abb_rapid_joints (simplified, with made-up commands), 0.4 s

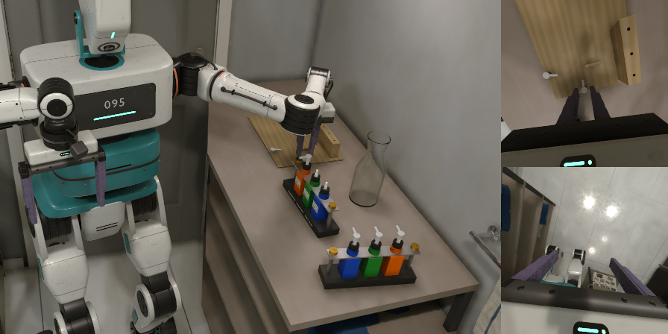R joints 121 47 -91 121 -61 97 -104, 333 -168 257, 0 0 -100, 0 -100 0, 128. L joints 89 30 99 109 94 82 23, 98 623 44, 0 0 -100, 32 95 0, 27. Torso joints 327. Base. Camera 1310 -381 1088, -67 45 -58, 49 87 10
T_ROB_R: MoveAbsJ [120.7,46.6,-91.1,121.5,-60.9,96.8,-103.5], v10, fine, tool0;
T_ROB_R: g_MoveTo 128.0;
T_ROB_L: MoveAbsJ [88.5,29.8,99.5,108.8,94.2,82.0,22.6], v10, fine, tool0;
T_ROB_L: g_MoveTo 27.1;
Set_torso [326.6];
Set_base [0.0,0.0,0.0];

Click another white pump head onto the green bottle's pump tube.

T_ROB_R: MoveAbsJ [120.6,46.6,-91.1,121.5,-60.9,96.7,-103.5], v10, fine, tool0;
T_ROB_L: MoveAbsJ [86.2,29.9,102.9,108.3,96.8,80.4,22.5], v60, fine, tool0;
